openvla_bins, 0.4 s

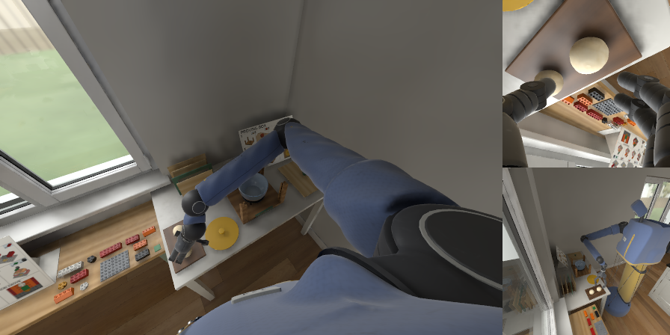R -314 350 781, -45 53 72, -21 72 -66, 77, tips 0 -51 177, 15 49 178, -15 49 178. Base. Head -23 47. Camera 915, 0 -68 -74

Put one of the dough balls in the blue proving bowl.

128 152 153 128 128 128 129 128 128 128 128 128 128 128 128 128 128 128 128 128 128
